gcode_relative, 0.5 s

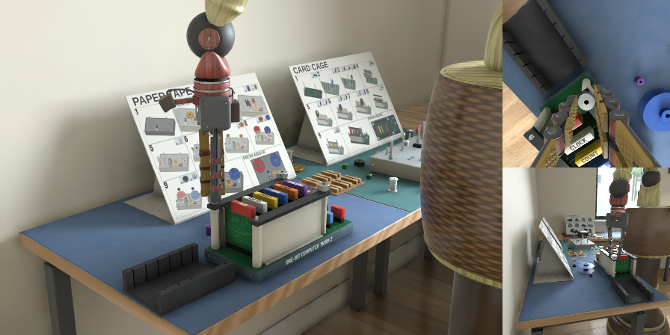R 476 341 147, 0 0 -100, 77 -64 0, 23. Base. Camera -224 1118 538, 59 -74 -32, -79 -62 -1

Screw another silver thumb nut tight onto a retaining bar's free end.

G91 G1 X-0.2 Y0.3 Z0.1 A-0.1 B0.1 C6.5 S38.1
